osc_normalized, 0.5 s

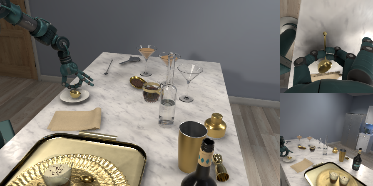R 492 100 30, 17 -18 -97, 93 -29 22, 0, tips 0 -11 129, 35 95 136, 12 5 131, -12 5 131, -35 90 139. Camera 89 -1104 645, 50 73 -46, 83 -55 3

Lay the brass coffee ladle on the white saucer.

[0.000, 0.000, 0.000, 0.000, 0.000, 0.000, 0.70, 0.000, -0.061, 0.001, 0.000, 0.032, -0.025, 0.000, 0.072, 0.000, 0.000, 0.077, 0.001, 0.000, 0.006, 0.003]
